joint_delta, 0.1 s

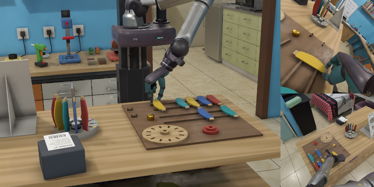R joints -64 78 -52 114 43 30 83, 414 -4 27, 2 0 -100, 1 -100 0, 5, tips 15 32 124, 16 60 125, 6 44 72, -9 41 64, -21 39 58. Torso joints 830. Base. Camera 1966 -395 561, -93 20 -30, 21 98 -3

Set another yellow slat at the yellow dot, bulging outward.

R481459461524475526489496t500502499i500498499m500500499r499500498l500500500
